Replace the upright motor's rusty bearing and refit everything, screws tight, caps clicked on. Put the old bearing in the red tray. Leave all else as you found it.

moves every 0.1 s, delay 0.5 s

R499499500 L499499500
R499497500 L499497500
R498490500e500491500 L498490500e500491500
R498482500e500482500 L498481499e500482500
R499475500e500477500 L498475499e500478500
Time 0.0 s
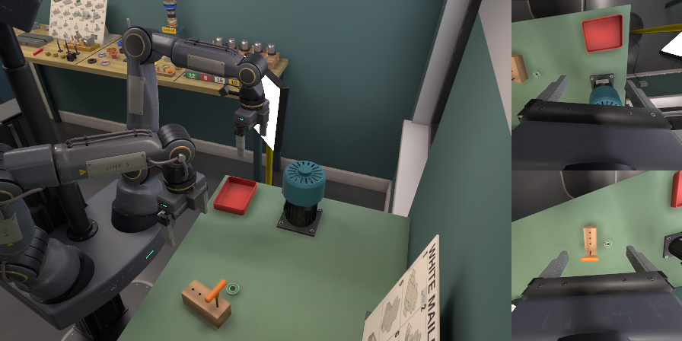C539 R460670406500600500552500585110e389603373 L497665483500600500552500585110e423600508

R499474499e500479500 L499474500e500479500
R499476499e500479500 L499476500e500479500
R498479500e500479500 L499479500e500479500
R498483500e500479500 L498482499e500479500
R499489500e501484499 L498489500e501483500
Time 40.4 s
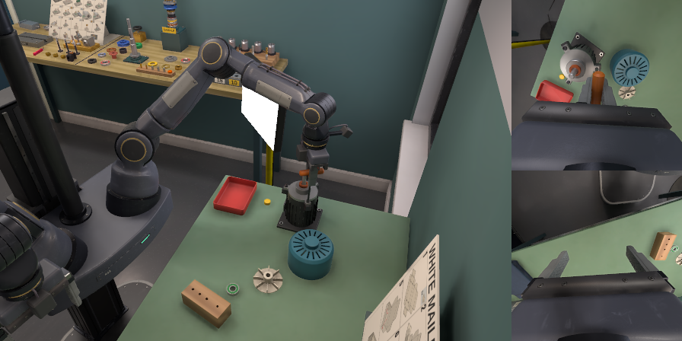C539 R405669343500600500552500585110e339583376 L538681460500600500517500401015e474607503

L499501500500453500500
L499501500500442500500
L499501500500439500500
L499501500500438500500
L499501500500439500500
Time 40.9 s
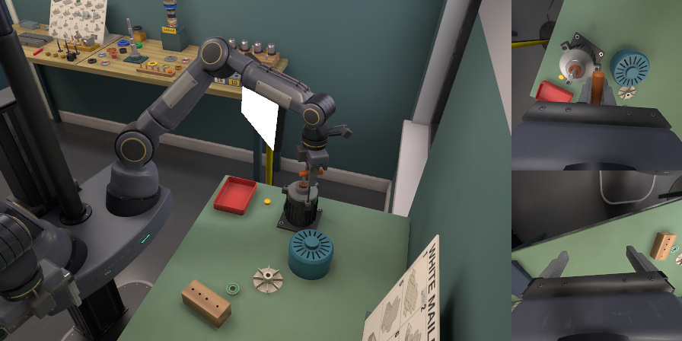C539 R405669343500600500552500585110e339583376 L538681460500600500522499403015e474607502

L499501500500440500500
L500501500500439500500e499498493
L500501500500439500500
L499501501500440500500
L499501501500439500500
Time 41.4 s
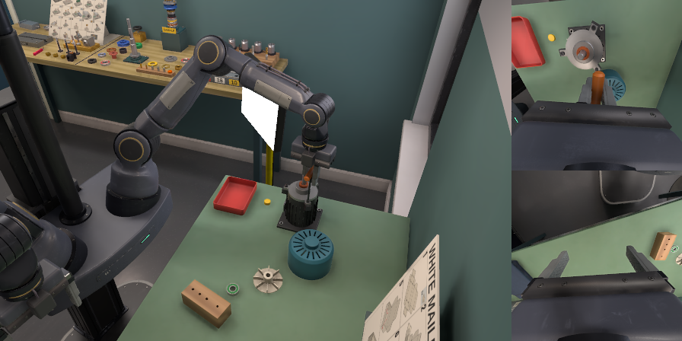C539 R405669343500600500552500585110e339583376 L538681460500600500596500472015e472603497

L499501501500440500500
L499501500500440500500
L499501500500439500500
L499501500500439500500
L499501500500439500500
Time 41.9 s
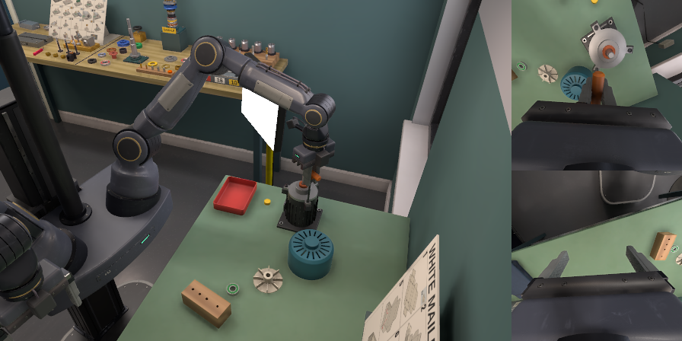C539 R405669343500600500552500585110e339583376 L538681460500600500568500574015e470601493

L499501500500438500500
L499501500500439500500
L499501500500438500500e498498492
L499501500500439500500
L499501501500439500500
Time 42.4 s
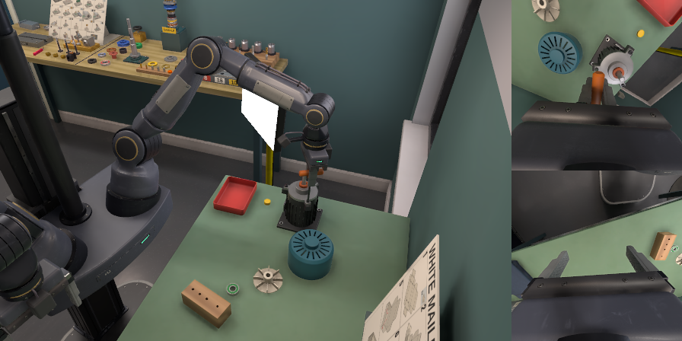C539 R405669343500600500552500585110e339583376 L538681460500600500465500594015e469599487

L499501500500440500500
L499501500500439500500
L499500500500443500500
L499497500500464500500
L499494500500490500500
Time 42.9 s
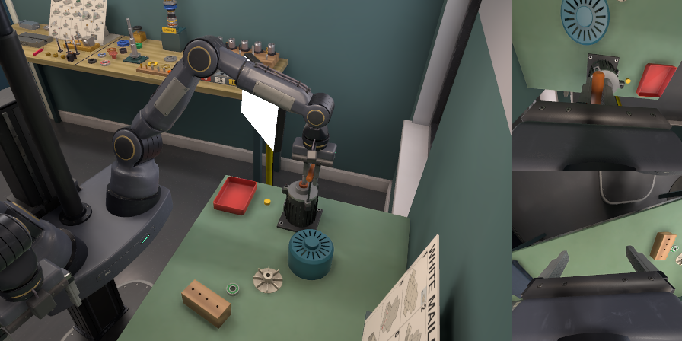C539 R405669343500600500552500585110e339583376 L538681460500600500401500510015e467597482

L499493500500522500500
L499496501500546500500
L499499501500558500500
L499499501500561500500
L499499500500559500500
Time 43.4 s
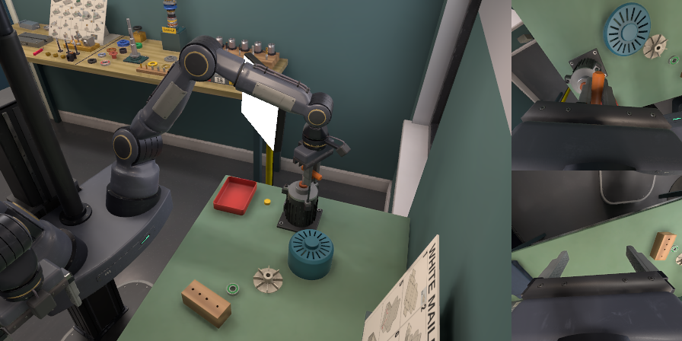C539 R405669343500600500552500585110e339583376 L538681460500600500428500431015e466596478

L499499500499559500500
L499499500499560500500
L499499501500559500500e504504513
L499499501500559500500
L499499501500560500500
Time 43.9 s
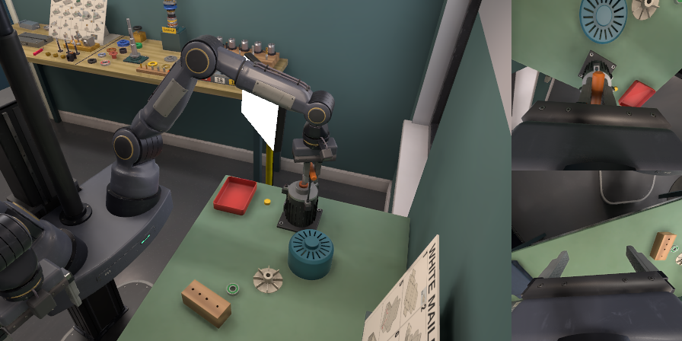C539 R405669343500600500552500585110e339583376 L538679460499600500401499513015e467597483

L499499500500559500500
L499499500500560500500
L499499500500559500500
L499499500500560500500
L499500501500561500500
